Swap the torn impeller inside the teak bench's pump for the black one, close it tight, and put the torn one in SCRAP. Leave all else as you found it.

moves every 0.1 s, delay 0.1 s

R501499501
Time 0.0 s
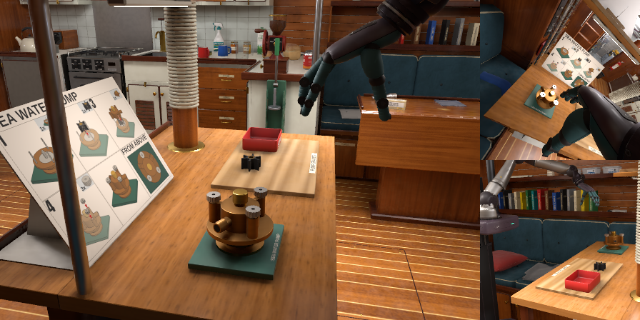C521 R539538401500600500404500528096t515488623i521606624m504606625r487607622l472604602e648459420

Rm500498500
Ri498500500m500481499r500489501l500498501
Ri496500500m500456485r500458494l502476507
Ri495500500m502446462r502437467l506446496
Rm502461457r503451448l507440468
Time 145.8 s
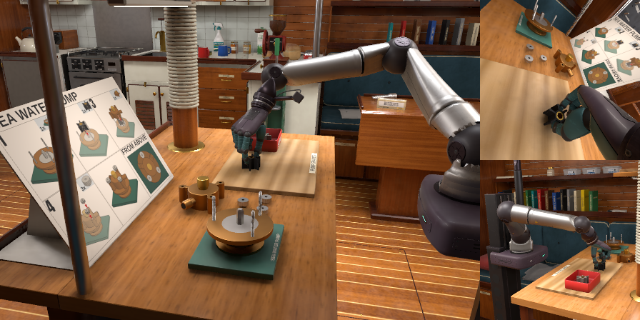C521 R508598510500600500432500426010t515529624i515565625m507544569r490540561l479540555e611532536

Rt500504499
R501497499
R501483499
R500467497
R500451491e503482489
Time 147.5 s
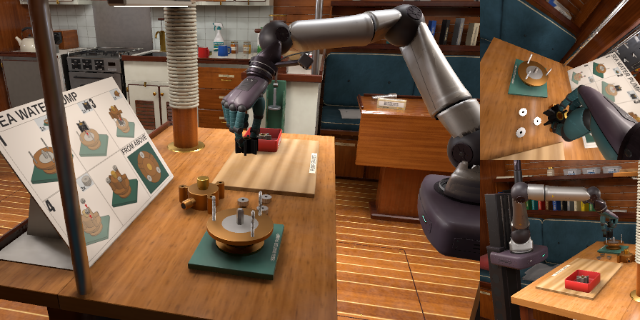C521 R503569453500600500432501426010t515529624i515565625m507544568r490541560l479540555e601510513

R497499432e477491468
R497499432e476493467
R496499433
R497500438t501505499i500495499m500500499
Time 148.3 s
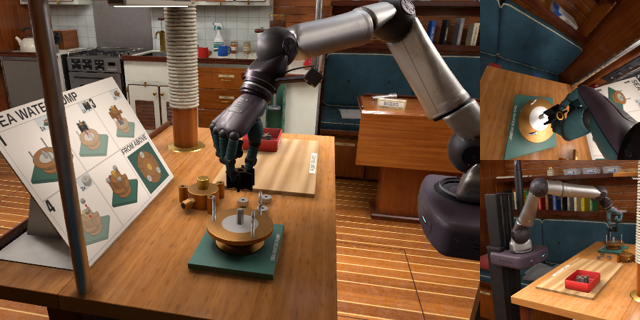C521 R500572417500600500432501426009t515530624i515565625m507544566r490542559l478541554e586507492

R501519494i500496499m500500501
R502513499r500500501l501499501
hold
hold
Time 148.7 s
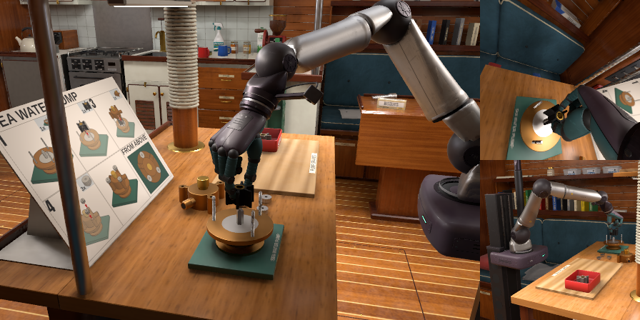C521 R500577415500600500432500426010t515530624i515565625m507544567r490542559l479540554e584508491

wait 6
R501499502
hold
hold
hold
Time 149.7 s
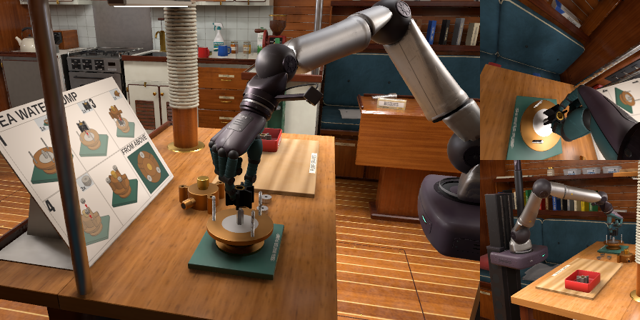C521 R500577415500600500432500426010t515529624i515565625m507544567r490542560l479540554e584508492

R502499501
R502500501500499500500
R502501502500498500500
R501502502
R501503502500498500500
R502504501
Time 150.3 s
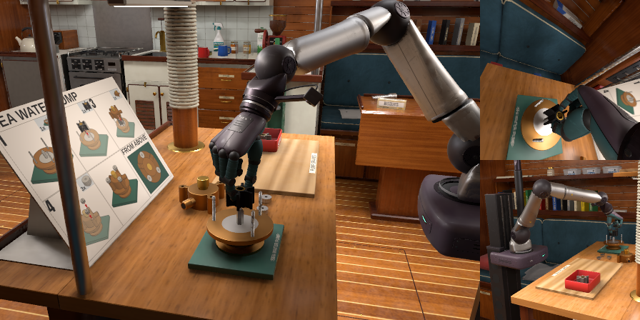C521 R500578415500600500434500425010t515529624i515565625m507544567r490542560l479540554e584509492

R502505501
R502506500
R501506501
R501506500
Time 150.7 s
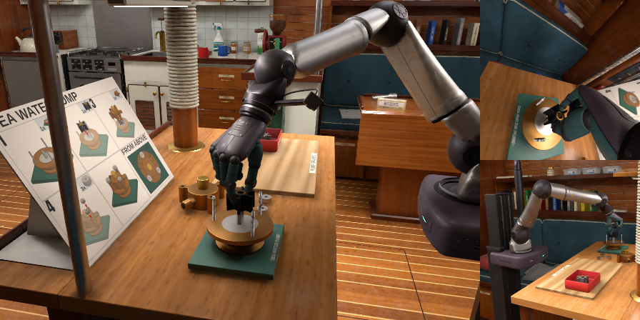C521 R500581415500600500434500424010t515529624i515565625m507544567r490542560l479540554e583510493

R501506501
R501507501
R501507501
R501506501
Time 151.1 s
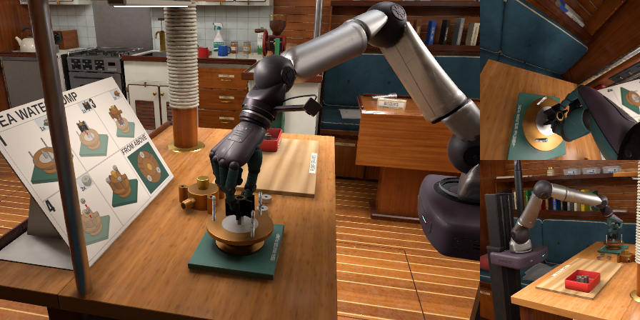C521 R500583415500600500434500425011t515529624i515566625m507544567r490542560l479540554e582510493

R502506501
R502506501
R502507501
R501507501
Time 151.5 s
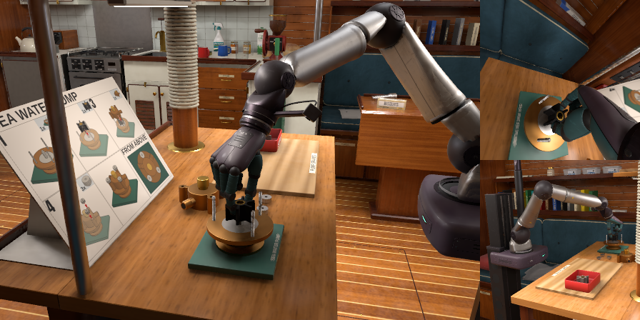C521 R500586415500600500434500424011t515529624i515566625m507544567r490542560l479540554e582511493

R501506501
R501506501
hold
hold
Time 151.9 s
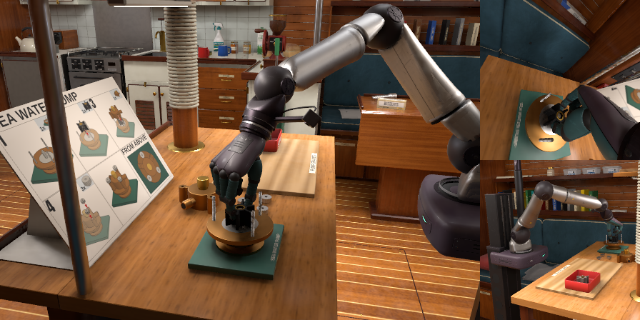C521 R500588415500600500434500425011t515529624i515566625m507544567r490542560l479540554e581511493

hold
R501501501t500502500i501497500
Rt500501500i500499500
Rt500498500i500502500
Rt500496500i500504500
Rt500493500i500506500m500500501r500500501l500500501
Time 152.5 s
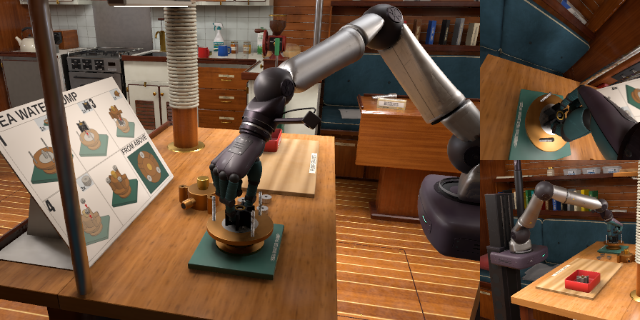C521 R500588416500600500434500425016t515526624i515570626m507544567r490542560l479540554e581511493

Ri500504500m500500502r500499503l500500502
Rm500500505r500498503
Rm499500505r500498503l500500502
R502496500m499500504r500499503
